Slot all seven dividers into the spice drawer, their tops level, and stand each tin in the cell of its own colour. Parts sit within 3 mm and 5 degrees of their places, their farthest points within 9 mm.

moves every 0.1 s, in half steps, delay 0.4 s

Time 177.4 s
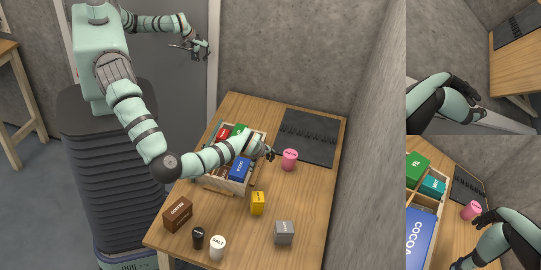C542 R552748484500600501582500557074t512496605i518582606m503582606e471693432 L499725627500600500403500476014t513474605i518448606m503448605e419701664

R524504405498540500500
R524506405498536498500
R524510405498530498500
R523512411498522500500
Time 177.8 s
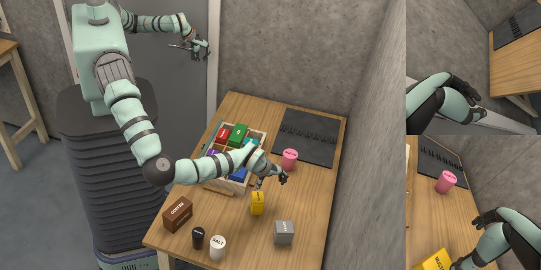C542 R556749465500600501595500532074t512496605i518582606m503582606e468692429 L499725627500600500403500476014t513474605i518448606m503448605e419702664

R518518436500512500500
R511522464500506498500
R504514485498502498500
hold
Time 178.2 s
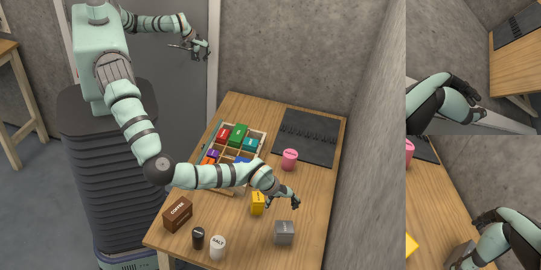C542 R563751440500600500600500501074t512496605i518582606m503582606e468691429 L499725627500600500403500476014t513474605i518448606m503448605e419702664

hold
hold
R498496500
hold
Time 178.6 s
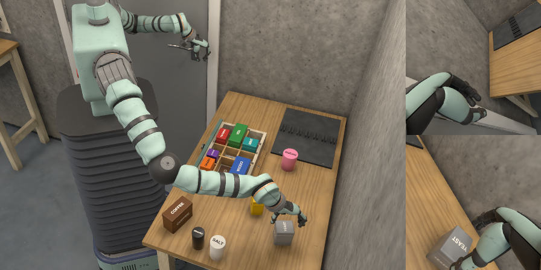C542 R566756430500600501600500494074t512496605i518582606m503582606e472693432 L499725627500600500403500476014t513474605i518448606m503448605e419702664

R498506502500498500500
R498522502500496500500
R498530502500496500500t500505500i500497500m500496500
R498532502
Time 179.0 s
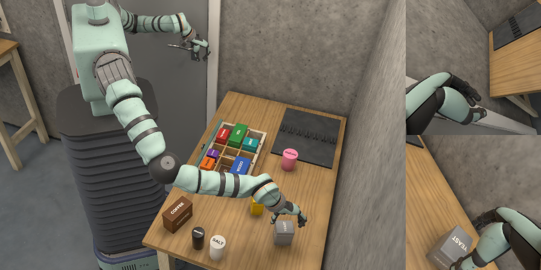C542 R566756430500600500600500495074t512496605i518582606m503582606e472693432 L499725627500600500403500476014t513474605i518448606m503448605e419702664

R498524500i500497500
Rt500503500i500497500m500497500
hold
Rt500503500i499500500m500499499
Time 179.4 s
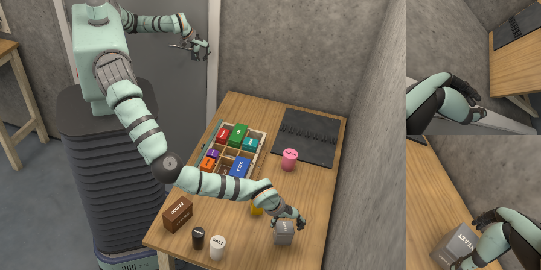C542 R566761430500600500600500497072t512497605i518582606m503582606e473695434 L499725627500600500403500476014t513474605i518448606m503448605e419702664

Rt500508500i500497500m500498499
Rt500504500m500496500
Rt500499500m500495500
Ri500497500m500495501
Rm500501500
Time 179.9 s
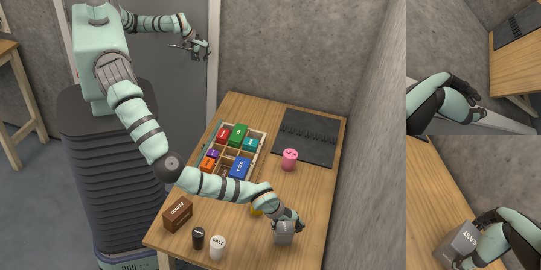C542 R566764430500600500600500497063t513502605i518577606m503577606e474697436 L499725627500600500403500476014t513474605i518448606m503448605e419702664

Ri500497500
hold
Ri500497500
Rt500502500i500501500m500499500
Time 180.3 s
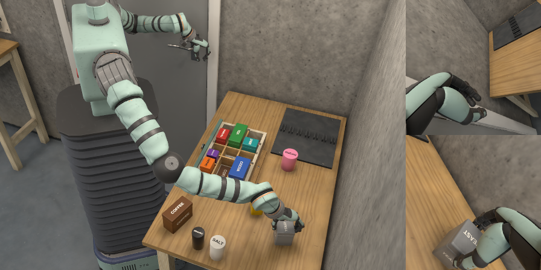C542 R566764430500600500600500497057t513505605i518575606m503574605e474697436 L499725627500600500403500476014t513474605i518448606m503448605e419702664

Rt500508500i500497500m500497500
Rt501513500i500494500m500495500
Rt501514500i500492500
Rt501513499i500490499m500495499
Rm500495499
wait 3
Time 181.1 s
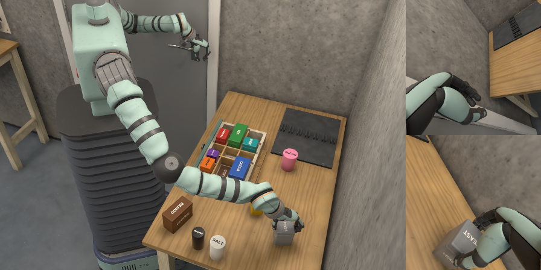C542 R566764430500600500600500497054t513506605i518572606m503573605e474697436 L499725627500600500403500476014t513474605i518448606m503448605e419702664

hold
R496496503
R496494503
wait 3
R498476502
R498452502
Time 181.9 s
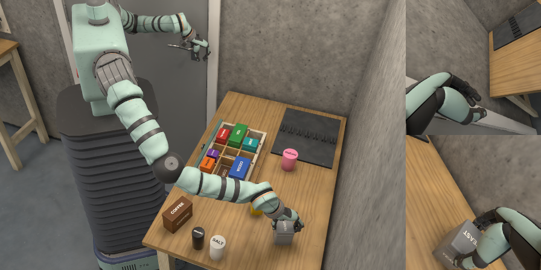C542 R566764430500600500600500497054t513506604i518571605m503572605e473697435 L499725627500600500403500476014t513474605i518448606m503448605e419702664

R496432501
R496420503
R493416517
R488424536
R482448564
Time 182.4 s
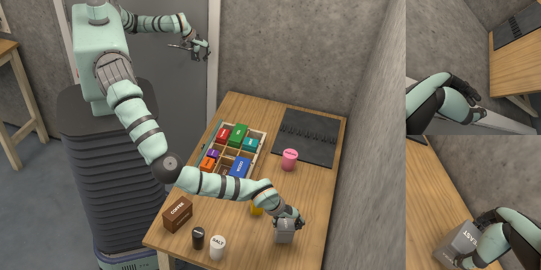C542 R566761430500600500600500497054t513506604i518571605m503572605e472694433 L499725627500600500403500476014t513474605i518448606m503448605e419702664

R475472587
R471488598
R469494600
R471496598
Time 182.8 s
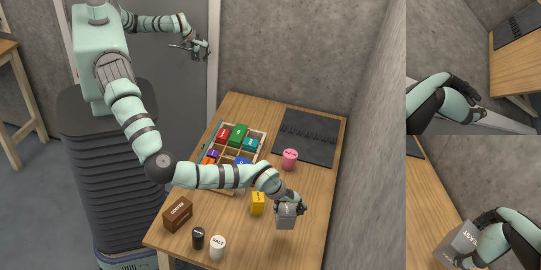C542 R565745433500600500600500497054t513506604i518571605m503572605e469686427 L499725627500600500403500476014t513474605i518448606m503448605e419702664

R471496598
R471498598
R471498598502502500500
R469498598502512502500
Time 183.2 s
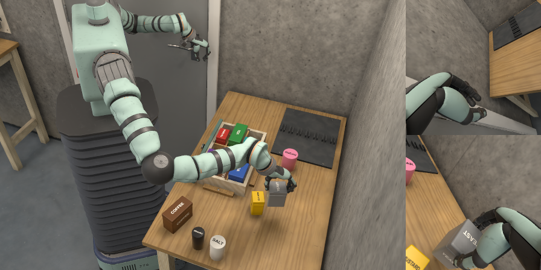C542 R559740455500600499600500497054t513506604i518571605m503572605e468687427 L499725627500600500403500476014t513474605i518448606m503448605e419702664

R471496600500524502500
R471496598500532500500
R471496598500534500500
R471496596500530500500
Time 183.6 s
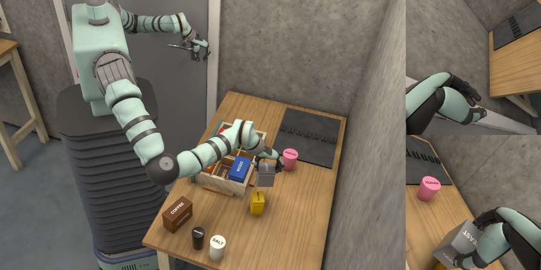C542 R553740476500600500600500496054t513506604i518571605m503572605e470694432 L499725627500600500403500476014t513474605i518448606m503448605e419702664

R472496591500524500500
R477496572500514500500
R483498549
R492498524
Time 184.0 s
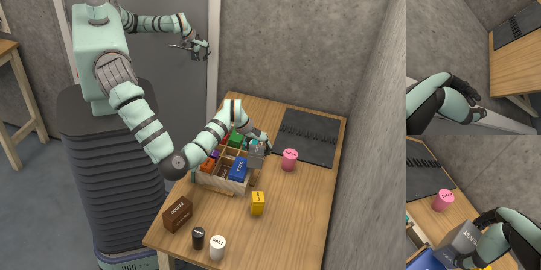C542 R547740498500600500597500474054t513506604i518571605m503572605e477706447 L499725627500600500403500476014t513474605i518448606m503448605e419702664

hold
hold
hold
hold
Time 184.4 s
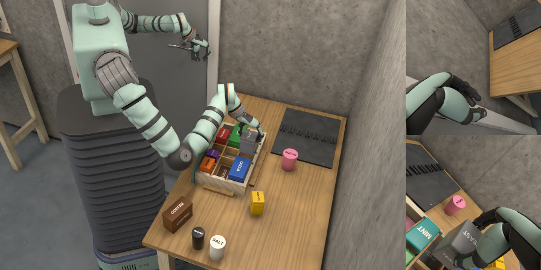C542 R543740514500600500593500463054t513506604i518571605m503572605e479714463 L499725627500600500403500476014t513474605i518448606m503448605e419702664

hold
R498498498
hold
hold
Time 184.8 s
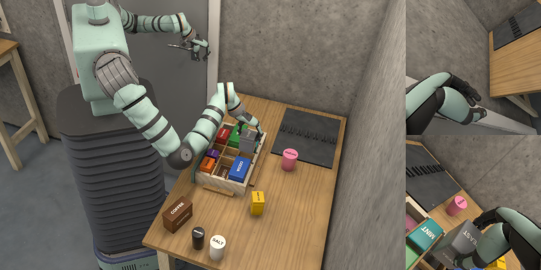C542 R542740516500600500593500463054t513506604i518571605m503572605e480714464 L499725627500600500403500476014t513474605i518448606m503448605e419702664

hold
R497506496
R497516496
R497524496
R497530496
R497536496
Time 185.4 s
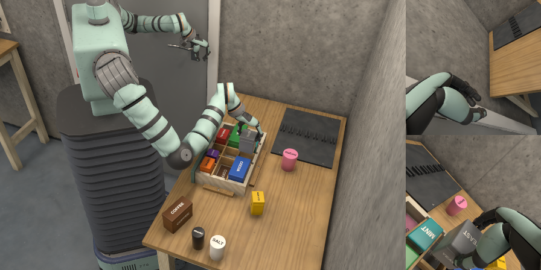C542 R542740516500600500593500463054t513506604i518571605m503572605e480714464 L499725627500600500403500476014t513474605i518448606m503448605e419702664

R498542498
R500546498
R498546498
R498540498
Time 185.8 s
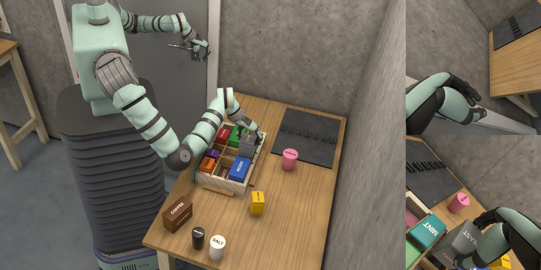C542 R542746515500600500593500463054t513506604i518571605m503572605e478714463 L499725627500600500403500476014t513474605i518448606m503448605e419702664

R498530498e502498498
R498516500
hold
hold
